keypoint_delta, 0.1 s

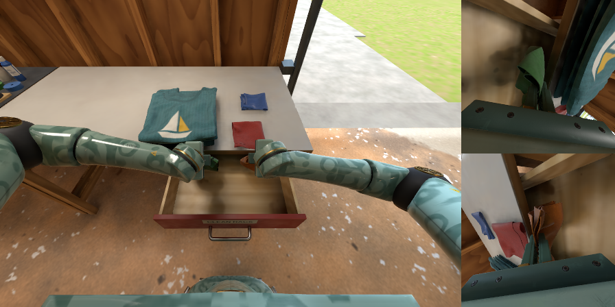R 100 467 356, 0 77 64, 0 64 -77, 5. L -105 470 349, 1 77 63, -1 -63 77, 5. Base. Head 0 52. Camera 1296, 0 78 62, 100 0 0

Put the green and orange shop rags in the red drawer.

R500520499500503495500496503 L500520498500496504500502498 B500500500
